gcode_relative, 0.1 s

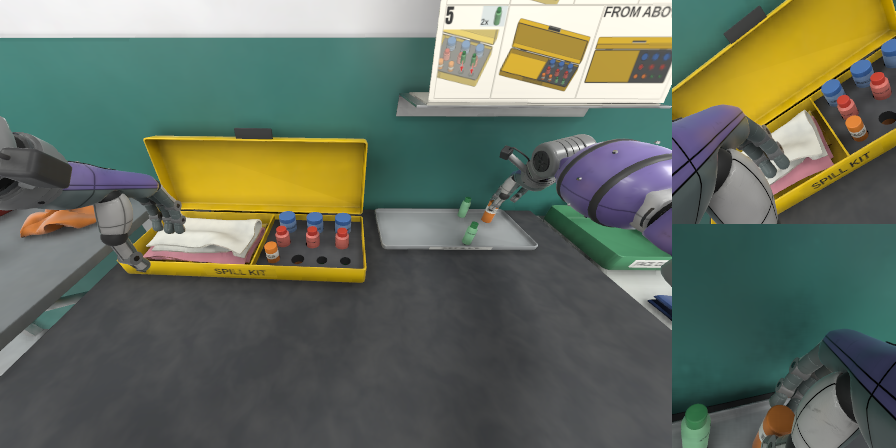R 733 -452 66, 18 19 -97, 75 -66 1, 23, tips 15 26 124, 23 63 126, 6 64 126, -10 40 66. L 434 253 192, 0 0 -100, -100 1 0, 60, tips 15 -9 124, 21 -84 125, 4 -84 125, -13 -85 121. Base. Head 0 38. Camera 197 0 411, 79 0 -62, 0 -100 0

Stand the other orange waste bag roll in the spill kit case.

T1 G91 G1 X0.0 Y0.0 Z0.0 A0.0 B0.0 C0.0 S7.7
T1 M100 (middle) -0.1 1.0 -0.3
T2 G91 G1 X0.0 Y0.0 Z0.0 A0.0 B0.0 C0.0 S60.0
